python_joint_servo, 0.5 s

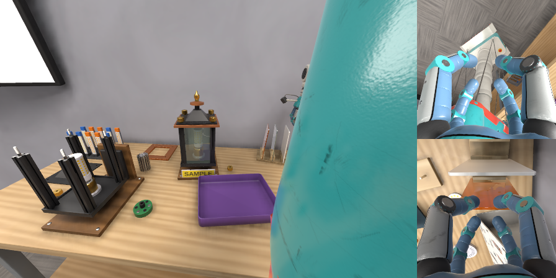R joints 28 109 -100 59 160 -53 49, 105 -822 964, 1 1 -100, -52 -85 -1, 28, tips 0 -21 123, 21 0 123, 0 20 123, -20 0 123. L joints 58 91 -26 138 -63 103 76, 271 331 1183, -1 2 -100, 98 17 0, 35, tips 0 24 123, 24 0 123, 0 -25 123, -24 0 123. Torso joints 539. Base. Head -57 24. Camera 126 -78 1167, 49 -77 -41, -84 -54 0
right.servo_j([0.489, 1.896, -1.752, 1.023, 2.786, -0.921, 0.860])
right.gripper.move(0.028)
right.move_thumb(0.000, -0.021, 0.123)
right.move_index(0.021, 0.000, 0.123)
right.move_middle(0.000, 0.020, 0.123)
right.move_ring(-0.020, 0.000, 0.123)
left.servo_j([1.009, 1.594, -0.460, 2.405, -1.105, 1.797, 1.331])
left.gripper.move(0.035)
left.move_thumb(0.000, 0.024, 0.123)
left.move_index(0.024, 0.000, 0.123)
left.move_middle(0.000, -0.025, 0.123)
left.move_ring(-0.024, 0.000, 0.123)
torso.move(0.539)
base.move(0.000, 0.000, 0.000)
head.move(-0.998, 0.422)

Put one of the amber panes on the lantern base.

right.servo_j([0.479, 1.884, -1.758, 0.996, 2.803, -0.928, 0.848])
right.move_middle(0.000, 0.021, 0.123)
right.move_ring(-0.021, 0.000, 0.123)
left.move_thumb(0.000, 0.023, 0.123)
base.move(0.000, 0.000, -0.001)
